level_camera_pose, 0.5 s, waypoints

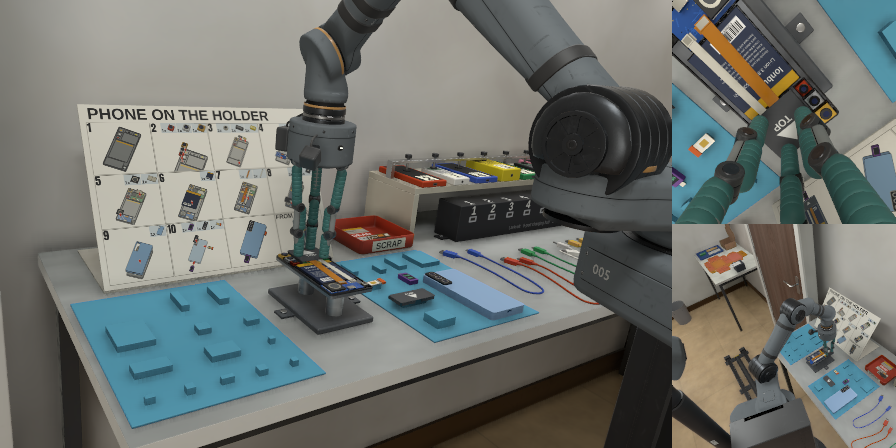R -9 312 867, -1 100 0, -82 0 -57, 30. Base. Camera 390, 3 30 95, 100 -10 0
R498578467499600500418500443030 B500500500

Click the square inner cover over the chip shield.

R498575467500600500418500443030
